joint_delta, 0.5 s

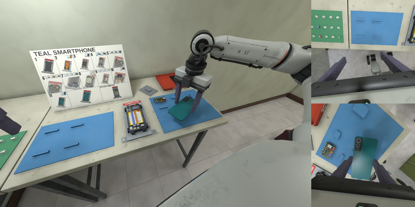R joints 114 70 -103 115 -79 95 -62, 392 -330 74, 1 1 -100, -96 -29 -1, 77. L joints -34 136 55 99 128 -92 44, 419 249 208, 0 0 -100, 0 -100 0, 128. Torso joints 291. Head -28 42. Camera 144 -40 406, 65 -35 -67, -48 -88 0

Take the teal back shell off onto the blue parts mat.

R487660500503443534617490 L500500500500499500500500
